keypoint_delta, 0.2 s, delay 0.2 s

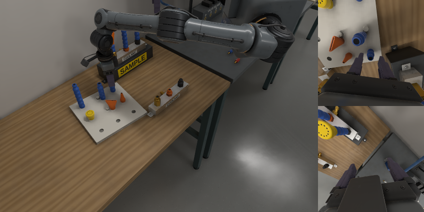R -20 547 1165, 0 100 0, -11 0 99, 94. L -226 724 813, 0 100 1, -31 0 95, 44. Base. Camera 804, -1 74 67, 100 1 0

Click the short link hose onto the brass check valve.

R500500500 L501540501501501498500500498 B500500500
